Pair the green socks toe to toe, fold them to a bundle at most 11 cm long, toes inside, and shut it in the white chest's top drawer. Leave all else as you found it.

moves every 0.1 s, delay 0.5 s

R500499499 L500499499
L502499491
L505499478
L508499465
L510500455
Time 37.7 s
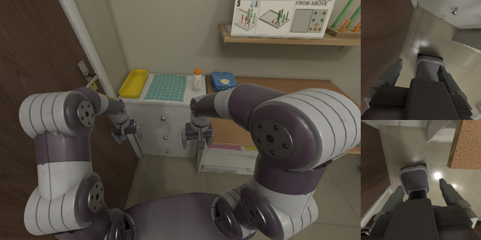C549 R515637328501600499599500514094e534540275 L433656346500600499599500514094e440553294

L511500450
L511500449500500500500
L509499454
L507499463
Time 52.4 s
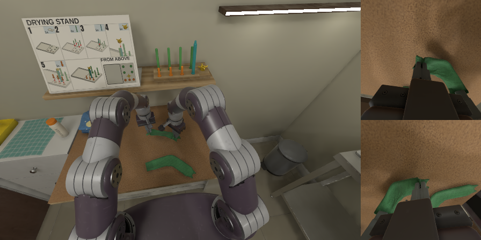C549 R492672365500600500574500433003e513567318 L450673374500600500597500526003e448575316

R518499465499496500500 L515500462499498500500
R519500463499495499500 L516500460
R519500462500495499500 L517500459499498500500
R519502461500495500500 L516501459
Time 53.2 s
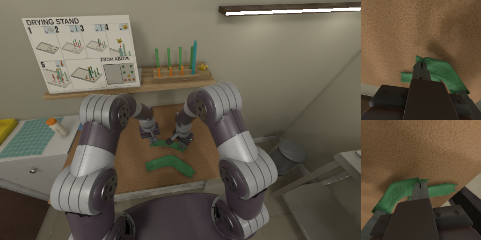C549 R502672345500600500579500439003e518559308 L458673352499600500596500529003e452564306

R498522481 L498523480
R498518484 L498518484
R499512487 L498513487
R500508490500500500510 L498509490500500500510
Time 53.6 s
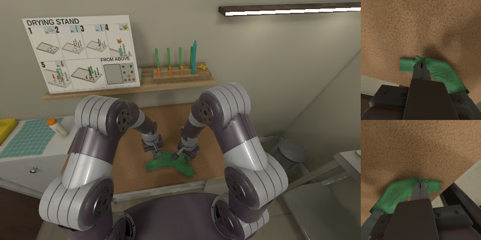C549 R507677330500600500582500443003e520556303 L463678337500600500595500531003e455561300

R502505493 L497505494
R504502495500500500517 L494503496500500500515
R505500495 L493502496
R506500495500500500512 L493501496500500500512
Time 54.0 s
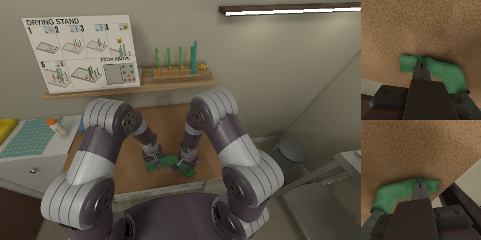C549 R506686323500600500582500443003e516561305 L462687329500600500595500531003e456564302

R506500495 L492501496
R506499495500500500507 L493499496500500501503
R506492496 L494492497
R505484497500500500509 L493484497500500500506
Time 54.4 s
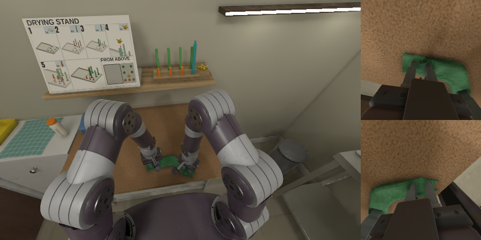C549 R507688320500600500582500442026e515563306 L460689327500600500595499531027e456566302

R504477496501500501500 L488476496500500500500
R504473495502500502500 L480473494
R504475496502500503500 L469477493
R504480497502500503500 L460482491
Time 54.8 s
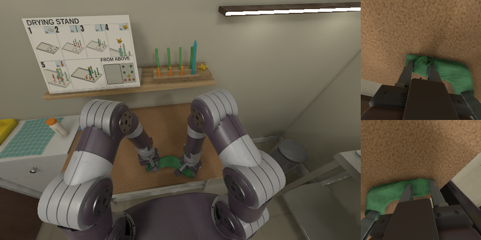C549 R510688318500600500582500443045e516562305 L458688326500600500595500531042e454565302

R502489499502500502500 L456485490
R501496499 L456486491
L459487491
L462487492
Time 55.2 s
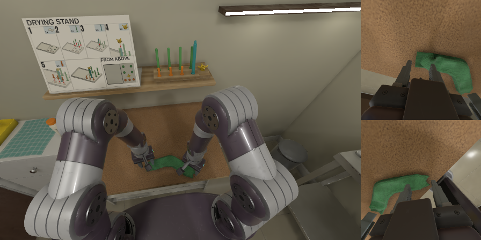C549 R511678317497600502582503443054e521555298 L451679324501600500595499531048e450558296

L469489493
L477492495
L487495497
hold
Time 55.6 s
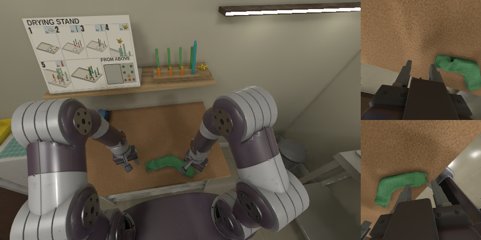C549 R512674317495600504582507443054e525551292 L433673321501600500595499531048e440553289

hold
hold
hold
hold
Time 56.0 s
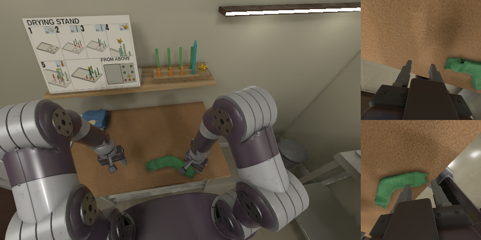C549 R512674317495600504582507443054e525551292 L422669319501600500595499531048e434551285

R501499499
L500499499
hold
hold
R500508499
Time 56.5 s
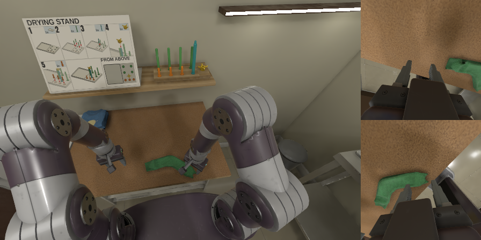C549 R513674317495600504582506443054e525551292 L421669319500600500595500531048e433551284

R499517499
R499522500
R499523500500501500500
R500520499
R500517499
R500512500
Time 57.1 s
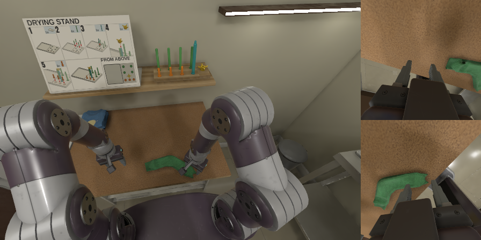C549 R512676317495600504582506443054e525552293 L421668319500600500595500531048e433551284

R500508500501500500487
R498503501501500501500
R495502503501500502490
R494502504502500503490
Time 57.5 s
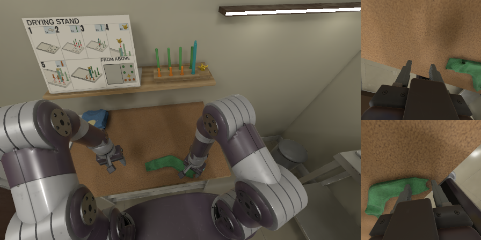C549 R512686317495600503581506442054e522560298 L421668318500600500595500531048e433551284

R493502505502499504490
R493502505503499505490
R492502505504500507490e513512478 Le500500501
R493502505504500507490e510509485
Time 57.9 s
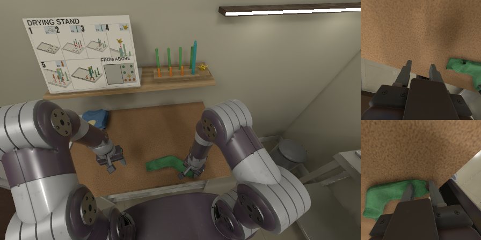C549 R511689317494600504581507442039e522564298 L421669319500600500595500531048e433551285

R492503505503500505490e505508492 Le500500500
R494502504502500503494e502505496
R495501503501500501495
R496495502498500497500
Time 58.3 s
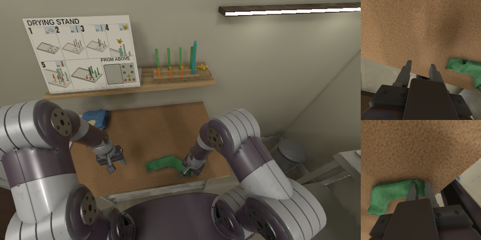C549 R509689319489599508581514443020e525566293 L421668319500600500595500531048e433551285

R495489503496500494500
R495489504496501494500
R496492502497500496500
R497492502498500497500
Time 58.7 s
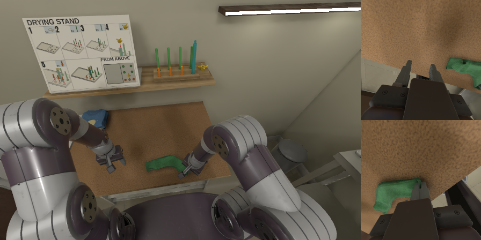C549 R507688320483598512580521444005e527567289 L421668319500600500595500531048e433551285

R497492501498500497500
R496491502498500497500
R495491503498500497500
R496495501498500498500
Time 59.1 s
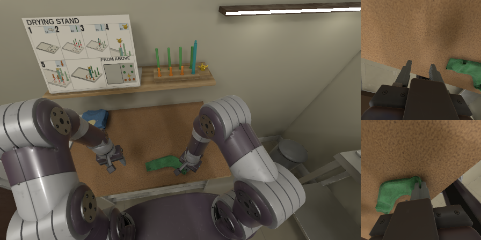C549 R506685321490599507581512442005e521561298 L421668318500600500595500531048e433551284

hold
hold
R501498499500500499500
R501499499
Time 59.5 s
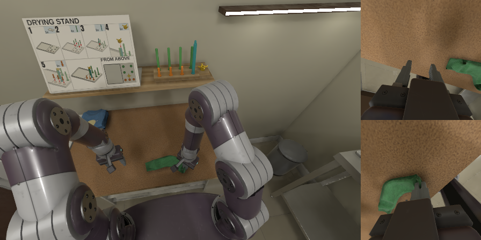C549 R504681323495600504581506442005e515556306 L421668319500600500595500531048e433551285

hold
hold
hold
R493493503499497498500
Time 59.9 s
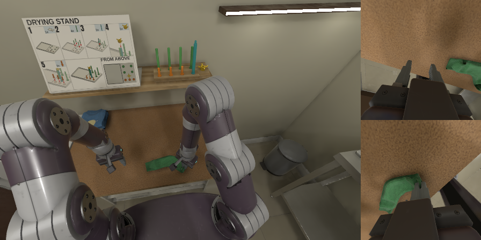C549 R503681323496600502581505442005e513555308 L421668318500600500595500531048e433550285

R486486508497493496500
R481483512497490494500
R477484513496488493500
R475489511496486492500
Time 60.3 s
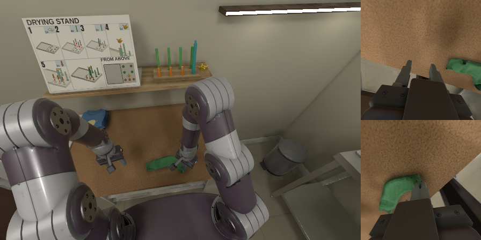C549 R503681323496600502581504442005e513555308 L421668318500600500595500531048e433551285

R476496509497485492500
R475506508497486492500
R476514506497488493500
R479520505498490494500
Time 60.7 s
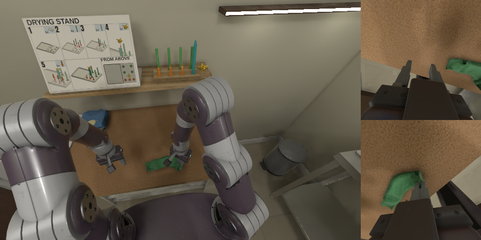C549 R497675327503600499587497451004e511554305 L421668318500600500595500531048e433551285

R482522503499493496500
R487519501500496497500
R492514501500497498510
R495507500
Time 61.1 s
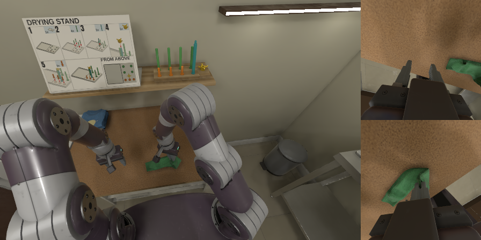C549 R486675331516599495594483471004e503558305 L421668318500600500595500531048e433551285

R496501500500500501508
R491498501
R485497502501500501504
R479498503
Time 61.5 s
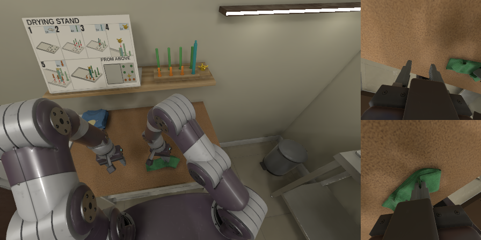C549 R479684333524597495595476480004e493569309 L421668318500600500595500531048e433551284

R477497504500500501503
R486491503501500504500
R497483501502500509506
R508478500502500513500
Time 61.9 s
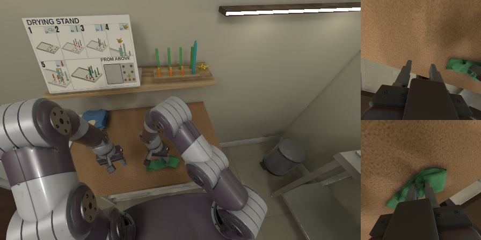C549 R476685334524597495595476481027e491571309 L421668318500600500595500531048e433551285

R517477501503500515507
R530481501502500512500
R541488502501500507504
R548492502
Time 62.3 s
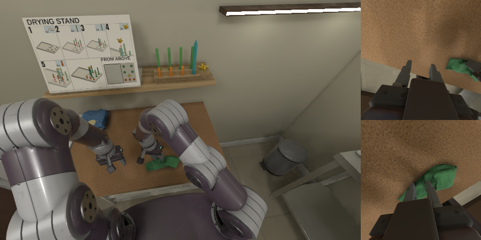C549 R469682335520598496596480481036e489573308 L421668318500600500595500531048e434551284

R550493502500500500503
R552493501
R552494501500500499504
R552494502
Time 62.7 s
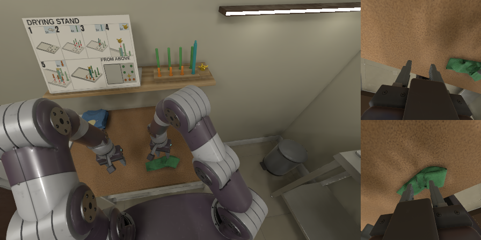C549 R477674336501600500598499480047e500560306 L421668318500600500595500531048e433551285

R552494502500500499504 L503500500
R552494502 L514502502
R552494502500500498503 L527504504501500499500
R552493502 L540506506501501497500
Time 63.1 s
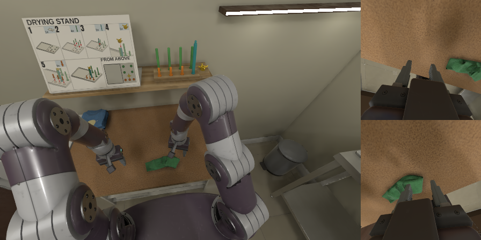C549 R498671336499600500598501480054e514553306 L421668318501600500595500531048e433551285

R551494501500500499504 L548507508501501497500
R550494502 L551508508501501497500
R547494502 L549508508501500496500
R538495501 L541506507501500496500
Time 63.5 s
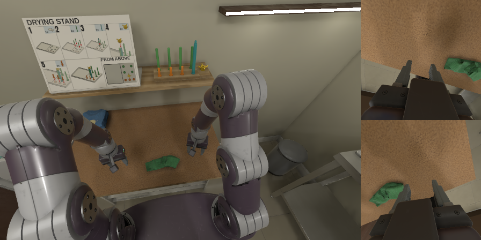C549 R520669337499600500598501480061e527549306 L425669319500600500595500531048e434551285

R528497501 L531504504501500497500
R516498500 L517502502
hold
hold
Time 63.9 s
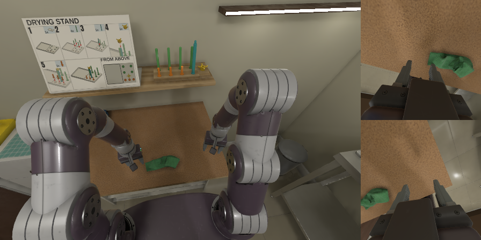C549 R541666338498600501598502480065e538547304 L444673322504600501595496530048e442552289

L500499499
hold
hold
L499508501
